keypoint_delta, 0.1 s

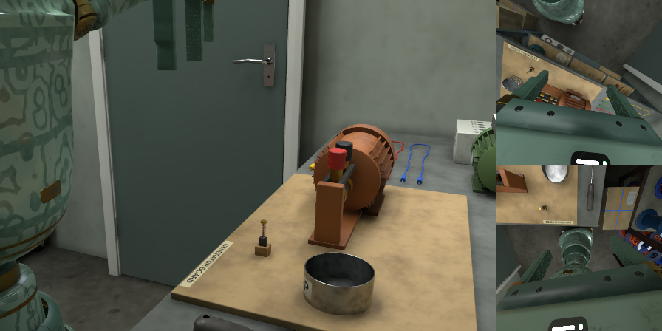R -77 41 572, 0 100 0, -14 0 -99, 110. L -91 35 974, 0 100 0, 13 0 99, 110. Base. Camera 383, 0 29 96, 100 -1 0

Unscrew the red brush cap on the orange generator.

R501500500 L500500500 B521506500
